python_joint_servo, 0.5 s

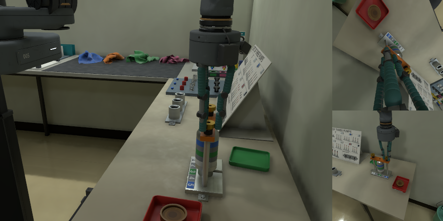R joints -18 38 55 68 -18 67 54, 650 -109 181, 0 1 -100, -100 5 0, 27. Torso joints 862. Base. Camera 658 -694 429, -17 92 -36, 98 18 1
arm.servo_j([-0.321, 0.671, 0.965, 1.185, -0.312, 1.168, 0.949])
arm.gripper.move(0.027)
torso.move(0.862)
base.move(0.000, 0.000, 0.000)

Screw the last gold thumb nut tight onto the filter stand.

arm.servo_j([-0.347, 0.701, 0.988, 1.135, -0.330, 1.208, 1.306])
arm.gripper.move(0.018)
